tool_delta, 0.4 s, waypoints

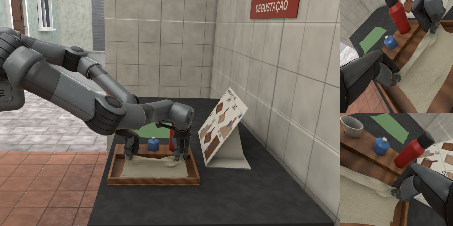R 53 524 1132, -1 99 -13, 12 13 98, 0, tips 17 35 123, 24 48 124, 6 47 124, -13 48 121. L -135 523 1118, 1 99 -13, -33 -12 -94, 0, tips 17 -40 121, 24 -54 124, 6 -52 123, -13 -49 121. Base. Camera 577, 1 29 96, 100 -4 0

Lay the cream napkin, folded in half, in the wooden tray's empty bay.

R504519515508497500500t502514496i499490496m500496498r500500500 L492484515492504500500t501491497i499507497m500502499r500500500
